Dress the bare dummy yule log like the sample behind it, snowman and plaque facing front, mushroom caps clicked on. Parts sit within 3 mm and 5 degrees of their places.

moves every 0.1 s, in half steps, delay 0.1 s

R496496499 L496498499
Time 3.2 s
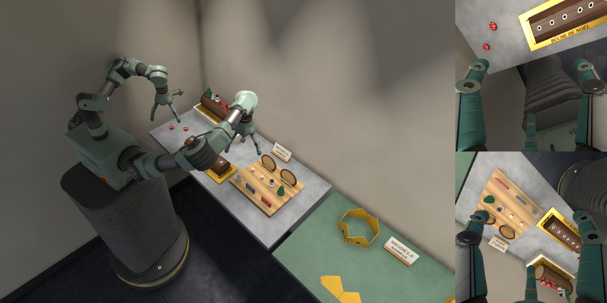C547 R516712460500600500419500559142t500418647i571541647m429541647e475665402 L418725530500600500581500441142t500582647i571459647m429459647e360678568

R496492499 L496494499
R496482499e502486505 L496482499e503486499
R496466500e502470505 L496466500e503470499
R496448500e502452507 L496448500e503452499
R496432500e499440508 L496434500e501440496
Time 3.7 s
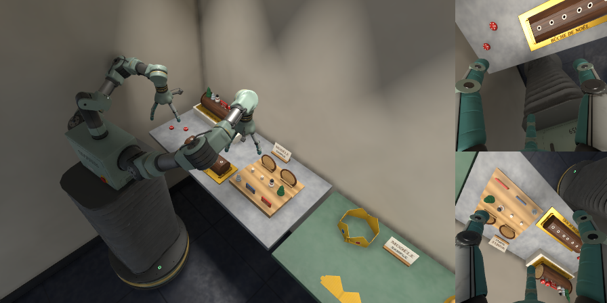C547 R516710459500600500419500559142t500418647i571541647m429541647e475663403 L418723530500600500581500441142t500582647i571459647m429459647e360676568

R496430499e499436508 L496432499e501438496
R496434499e502438507 L496434499e503440497
R496438499e502440507 L498438499e503442499
R496440499e504444506 L498440499e503444499
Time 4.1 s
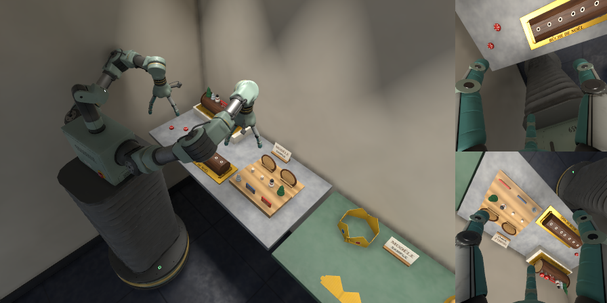C547 R516699460500600500419500559142t500418647i571541647m429541647e475653403 L417713530500600500581500441142t500582647i571459647m429459647e359666568

R496442499e504446506 L498444499e503446499
R496442499e504446506 L496444499e503446499
R496444499e504446506 L496446499e502448501
R496444500e504446506 L496444499e502448501
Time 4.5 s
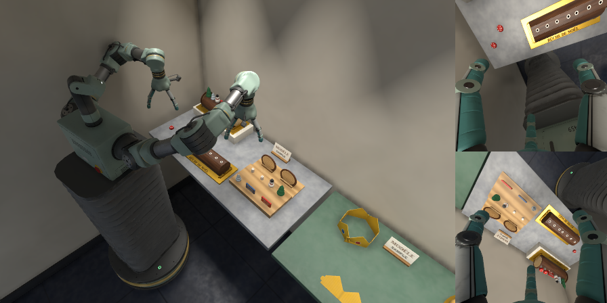C547 R516690459500600500419500559142t500418647i571541647m429541647e475644403 L418704530500600500581500441142t500582647i571459647m429459647e360657568

R496446500e505448504 L496448500e504450501
R496456500e508454501 L496456500e505456504
R496472499
R496486499
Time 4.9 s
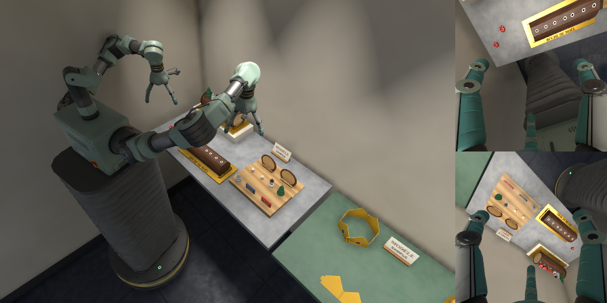C547 R516682460500600500419500559142t500418647i571541647m429541647e475636403 L418695530500600500581500441142t500582647i571459647m429459647e360648568

L496496499
hold
hold
hold
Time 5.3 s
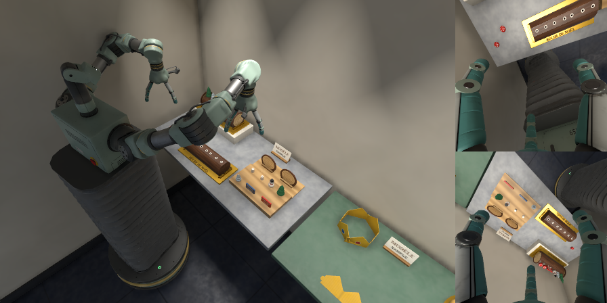C547 R516681460500600500419500559142t500418647i571541647m429541647e475634402 L418694530500600500581500441142t500582647i571459647m429459647e360647569

hold
B500499499
B501495497
B502489494
B504482490
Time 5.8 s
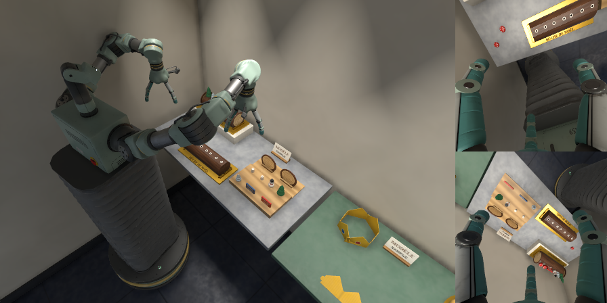C547 R516680459500600500420500560142t500418647i571541647m429541647e476634402 L418694530500600500580500441142t500582647i571459647m429459647e361647568

B505476485
B506469482
B506463479
B507458476
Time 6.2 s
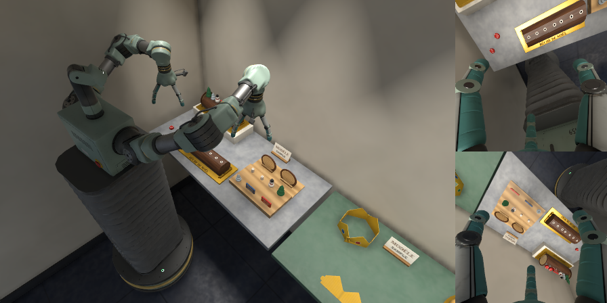C547 R525680449500600500422500563142t500418647i571541647m429541647e482634393 L430694523500600500578500437142t500582647i571459647m429459647e375647563

B508454472
B509450470
B509446468
B510444467
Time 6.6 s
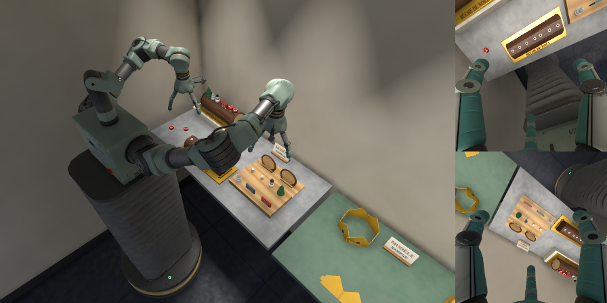C547 R541680426500600500427500569142t500418647i571541647m429541647e494634374 L453694508500600500573500431142t500582647i571459647m429459647e400647553

B510442466
B510440465
B510439464
B510440464
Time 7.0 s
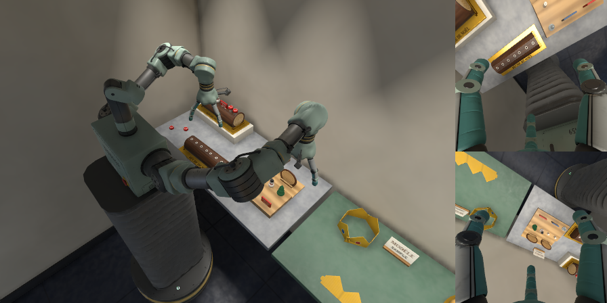C547 R560681396500600500435500576142t500418647i571541647m429541647e508634349 L480694486500600500565500424142t500582647i571459647m429459647e432647536

B510441465
B510443466
B509446468
B509449470
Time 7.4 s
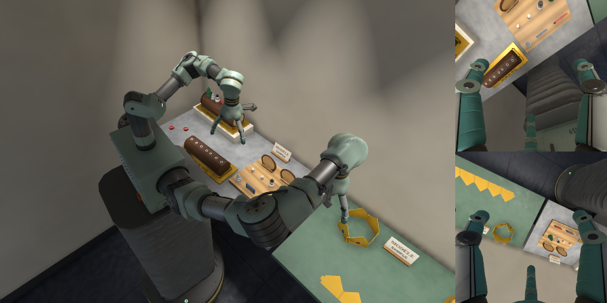C547 R575681362500600500443500582142t500418647i571541647m429541647e518634321 L505694461500600500557500418142t500582647i571459647m429459647e462647516

B509453472
B508457475
B506462478
B506468481
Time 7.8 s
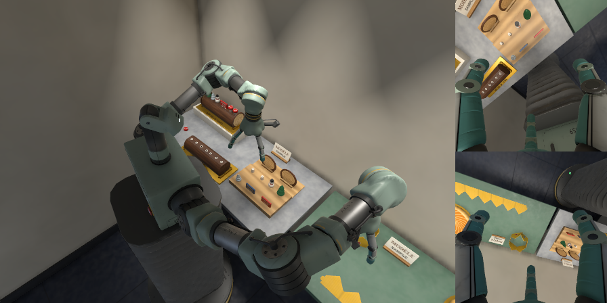C547 R585681335500600500450500587142t500418647i571541647m429541647e525634299 L523694439500600500550500413142t500582647i571459647m429459647e485647498

B505474484
B504481488
B502487493
B501494497
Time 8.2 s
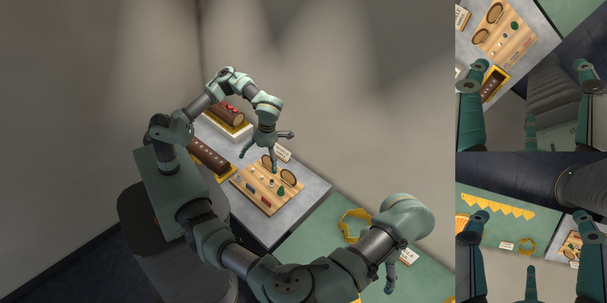C547 R589681318500600500454500589142t500418647i571541647m429541647e527634286 L533694425500600500546500411142t500582647i571459647m429459647e498647486

hold
hold
hold
hold
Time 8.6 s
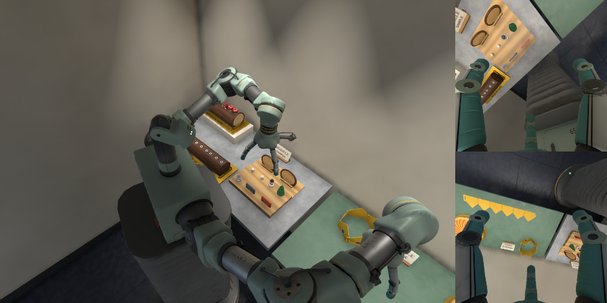C547 R589680317500600500455500589142t500418647i571541647m429541647e528634284 L534694424500600500545500411142t500582647i571459647m429459647e499647485

hold
L502488511500498500500t500494500i495503500m505503500
L504480534500494500500t500488500i489506500m511506500
L512484564500486500500t500489500i490506500m510506500
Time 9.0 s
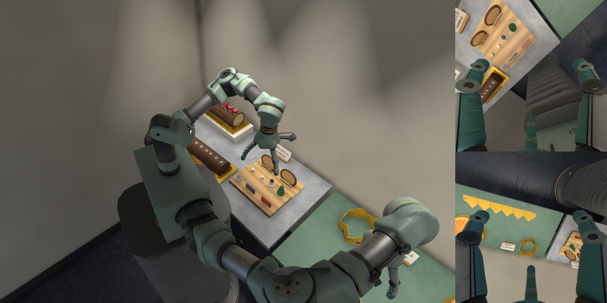C547 R590681317500600500455500589142t500418647i571541647m429541647e528634284 L534694424500600500545500411142t500580647i570460647m430460647e500647484

L517496585500476500500t500491500i491505500m509505500
L523512598500464500500t500494500i490506500m510506500
L526524602500454500500t500495500i490506500m510506500
L527532600500446500500t500495500i491505500m509505500
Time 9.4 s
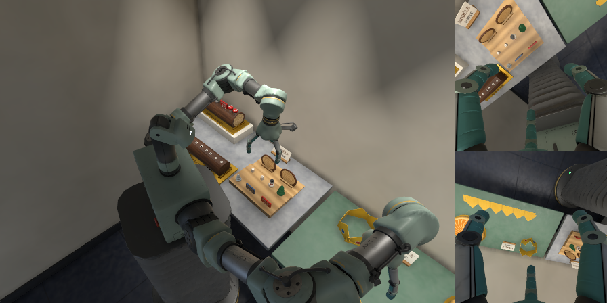C547 R590680317500600500455500589142t500418647i571541647m429541647e528634284 L537693435499600500555500417115t500567647i556468647m444468647e495646490

L526538597501440498500t500493500i490506500m510506500
L524542596501438498500t500492500i490506500m510506500
L521548593501438498500t500492500i490506500m510506500
L521550593500438500500t500491500i490506500m510506500
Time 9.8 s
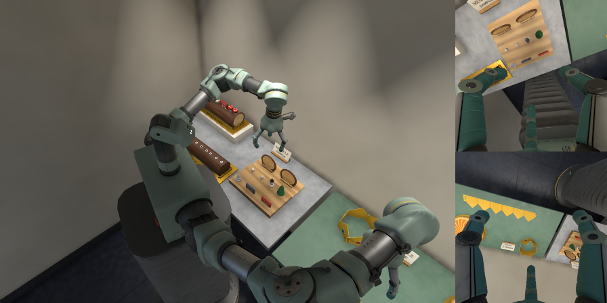C547 R590680317500600500455500589142t500418647i571541647m429541647e528634284 L542699451500600500578500438091t500558647i544475647m456475647e491652498

L520556591500436500500t500491500i496502500m504502500
R495496502 L521560587500436500500t500492500i495503500m505503500
L522566585503436499500t500489500
L519570580502438501500t500495499i492505498m508505498
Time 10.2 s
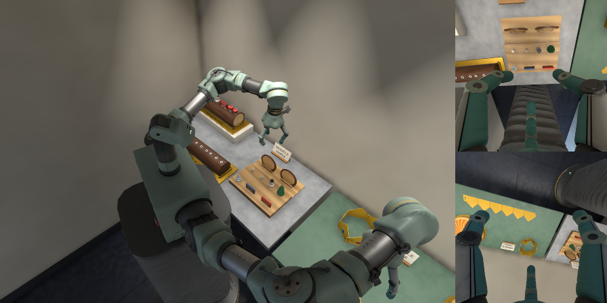C547 R590680317500600500455500589142t500418647i571541647m429541647e528634284 L546708466500600499595500469071t500548647i536479647m464479647e488659505

L518572577502438501500t500481495i475515490m525515490
L516578572500438500500t500496499i497502499m503502499e497566520
L515582568501436498500t500501501i508495502m492495502e500572517
L513588562501436498500
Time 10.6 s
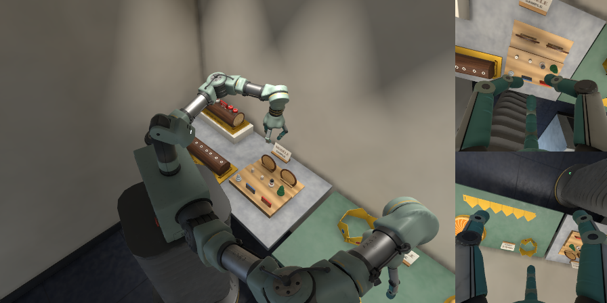C547 R590680317500600500455500589142t500418647i571541647m429541647e528634284 L550720478499600500600501503036t500532644i520489642m480489642e486667509

L511590555501438498500
L510594548500438500500
L508598541500440500500
L506600534500446500500
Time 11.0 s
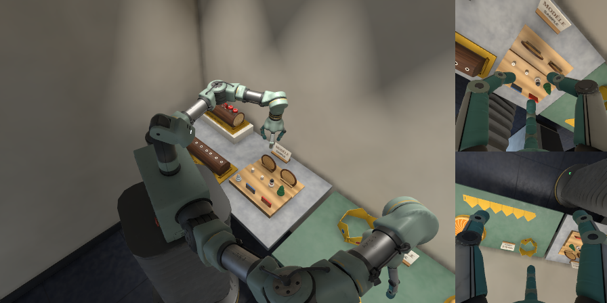C547 R590680317500600500455500589142t500418647i571541647m429541647e528634284 L552734488500600500592501538060t500538646i533481646m467481646e486679511

L505602527503454499500
L501600520503466499500
L500592513501476498500
L498572506500486500500
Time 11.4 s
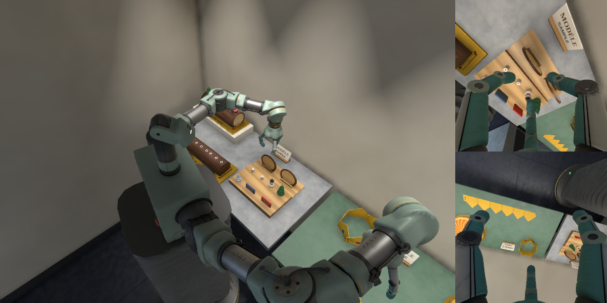C547 R590680317500600500455500589142t500418647i571541647m429541647e528634284 L554751493500600500579500562060t500538646i533481646m467481646e486690511

L497548503
L497526501
L496512500
L497504501
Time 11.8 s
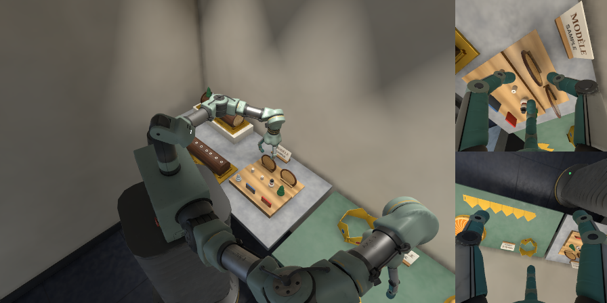C547 R590680317500600500455500589142t500418647i571541647m429541647e528634284 L554761493499600500575501567060t500538646i533481646m467481646e486697511

hold
L497500501
hold
hold
hold
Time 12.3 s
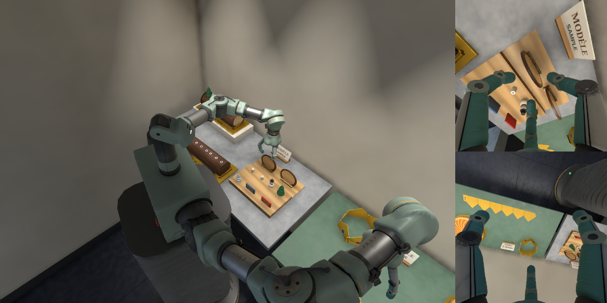C547 R590680317500600500455500589142t500418647i571541647m429541647e528634284 L554762493499600500575500567060t500538646i533481646m467481646e486697511

hold
hold
L494496500
L493494502
L493494502
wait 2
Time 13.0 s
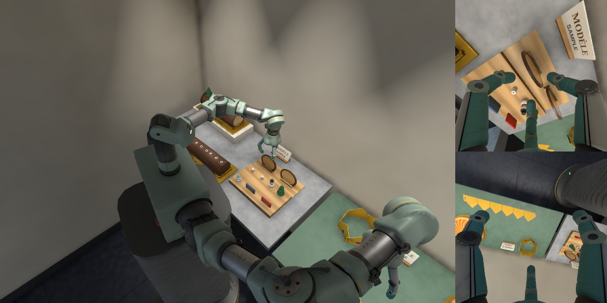C547 R590680317500600500455500589142t500418647i571541647m429541647e528634284 L554762493499600500575500567060t500538646i533481646m467481646e485697511

hold
L498500499501500498500t500495500i496502500m504502500
L498502499
L498508499t500495500
L497512501t500495500i496502500m504502500
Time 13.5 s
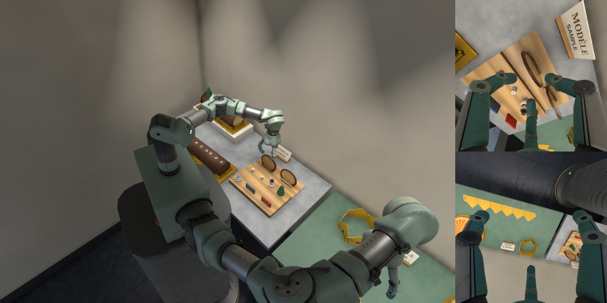C547 R590680317500600500455500589142t500418647i571541647m429541647e528634284 L554762493500600500575500566053t500534646i530483646m470483646e485697511

L497518501t500495500
L497520501t500495500i496502500m503502500
L497522501t500495500i497502500m503502500
L497524501t500495500i497502500m503502500
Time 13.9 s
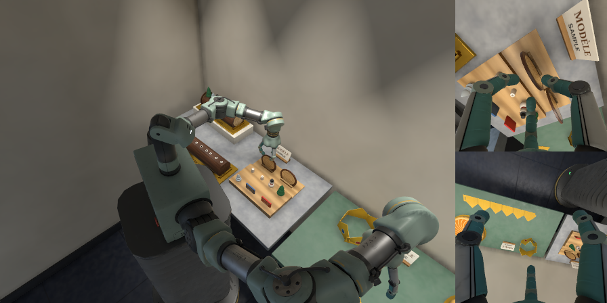C547 R590680317500600500455500589142t500418647i571541647m429541647e528634284 L554765493500600500575500567043t500528646i526485646m474485646e485699511

L497524501t500495500i497502500m503502500
L496524500t500495500i497502500m503502500
L496522500t500495500i497502500m503502500
L496518500t500495500i497502500m503502500
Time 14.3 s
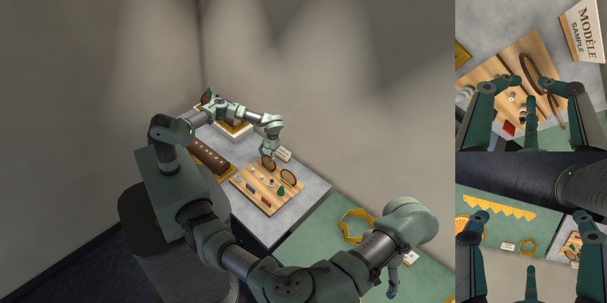C547 R590680317500600500455500589142t500418647i571541647m429541647e528634284 L554769493500600500575500567033t500521646i523487646m477487646e485701510

L498514499t500495500i497502500m503502500
L498508499t500495500i497502500m503502500
Lt500495500i497502500m503502500
Lt500495500i496502500m504502500
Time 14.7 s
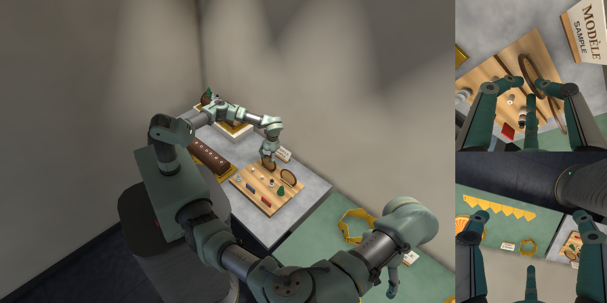C547 R590680317500600500455500589142t500418647i571541647m429541647e528634284 L554772493500600500575500567024t500515646i519489646m481489646e485703510

L496498500498500499500t500495500
Lt500495500i496502500m504502500
Lt500499500i496502500m504502500
Lt500501500i496503500m499500500
